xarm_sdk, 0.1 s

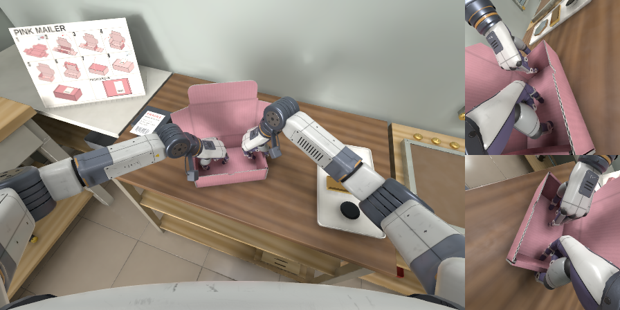R 558 -94 39, 9 -34 -94, 15 94 -32, 11, tips 15 30 124, 16 69 125, 6 44 65, -10 42 58, -22 41 53. L 537 57 18, 14 3 -99, -37 93 -2, 28, tips 15 -17 124, 15 -76 126, 6 -44 75, -10 -41 65, -22 -39 60. Base. Head 0 55. Camera 120 -1 657, 58 0 -81, 0 -100 0
right.set_servo_cartesian([557.8, -93.6, 38.6, -161.0, 7.8, 173.8])
right.set_gripper_position(101)
right.move_thumb(14.5, 30.0, 123.8)
right.move_index(15.6, 68.7, 125.0)
right.move_middle(6.4, 44.1, 65.1)
right.move_ring(-10.1, 42.4, 58.1)
right.move_little(-21.9, 41.0, 53.0)
left.set_servo_cartesian([537.2, 56.9, 18.3, -178.6, 8.2, -158.3])
left.set_gripper_position(247)
left.move_thumb(14.9, -17.3, 124.1)
left.move_index(14.8, -76.5, 125.5)
left.move_middle(6.4, -43.9, 74.8)
left.move_ring(-10.0, -40.6, 65.5)
left.move_little(-21.6, -38.6, 59.7)
base.move(0.0, 0.0, 0.0)
head.move(-0.1, 54.5)

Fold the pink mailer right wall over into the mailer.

right.set_servo_cartesian([558.5, -92.8, 35.1, -160.9, 7.8, 173.8])
right.set_gripper_position(76)
right.move_thumb(16.6, 32.8, 122.9)
right.move_index(15.6, 67.1, 124.8)
right.move_middle(6.4, 44.1, 65.8)
right.move_ring(-10.1, 42.0, 58.4)
right.move_little(-20.7, 40.8, 53.3)
left.set_servo_cartesian([536.5, 57.8, 9.5, -178.1, 7.8, -158.2])
left.set_gripper_position(213)
left.move_thumb(17.9, -21.2, 124.0)
left.move_index(15.0, -75.5, 125.2)
left.move_middle(5.6, -44.2, 75.4)
left.move_ring(-10.0, -40.6, 65.6)
left.move_little(-21.3, -38.7, 59.7)
base.move(-0.1, 0.0, 0.0)
